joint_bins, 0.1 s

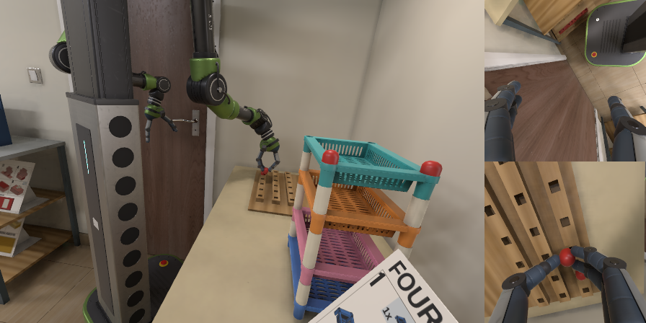R joints -4 0 77 -41 -69 -94, 468 -264 88, 0 0 -100, -34 94 0, 14, tips 0 -15 144, 12 17 146, -12 16 146. L joints -6 -39 125 0 -109 0, 208 208 191, 29 -3 -96, -95 9 -29, 126, tips 0 75 145, 12 -74 147, -12 -74 147. Torso joints 841. Base. Camera -393 -796 437, 75 59 -31, 64 -76 8

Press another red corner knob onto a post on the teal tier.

137 123 143 130 123 119 0 128 130 126 128 126 127 128 126 127 128 128 128 128 128 128 255 128 128 128 128 128 128 128 128 128 128 128 128 128
